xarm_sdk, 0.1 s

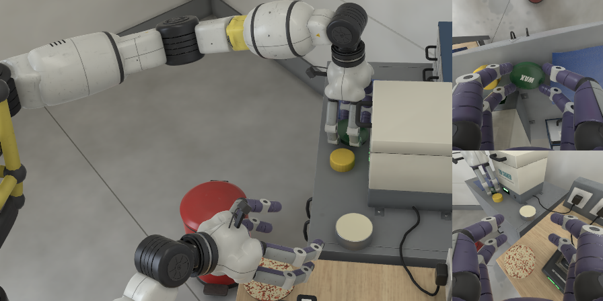R 817 102 159, 57 65 -50, 75 -66 0, 113, tips 29 -70 235, 29 69 235, -29 70 234, -29 -70 234. L 905 601 33, 5 -1 -100, 15 99 0, 70, tips 30 48 233, 29 -48 233, -29 -44 233, -29 43 232. Camera 1012 -825 1353, -23 68 -69, 97 22 -10
right.set_servo_cartesian([817.2, 101.9, 159.5, -180.0, -60.1, 48.9])
right.set_gripper_position(478)
right.move_thumb(29.5, -69.7, 234.6)
right.move_index(29.5, 69.2, 234.6)
right.move_middle(-29.5, 69.8, 234.5)
right.move_ring(-29.5, -69.8, 234.4)
left.set_servo_cartesian([905.3, 601.2, 32.6, -179.7, 3.2, 171.4])
left.set_gripper_position(294)
left.move_thumb(29.9, 47.5, 233.3)
left.move_index(29.5, -48.0, 233.3)
left.move_middle(-29.5, -44.1, 233.0)
left.move_ring(-29.5, 43.5, 232.4)

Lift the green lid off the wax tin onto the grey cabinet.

right.set_servo_cartesian([818.5, 102.7, 158.3, -179.9, -60.0, 48.8])
right.set_gripper_position(480)
right.move_thumb(29.5, -69.3, 234.6)
right.move_index(29.5, 69.3, 234.6)
right.move_middle(-29.5, 69.2, 234.5)
right.move_ring(-29.5, -69.8, 234.3)
left.set_servo_cartesian([906.8, 601.3, 26.6, -179.8, 2.6, 171.5])
left.set_gripper_position(230)
left.move_thumb(29.5, 39.5, 231.4)
left.move_index(30.5, -32.2, 230.3)
left.move_middle(-28.5, -35.0, 231.7)
left.move_ring(-28.5, 36.2, 231.2)
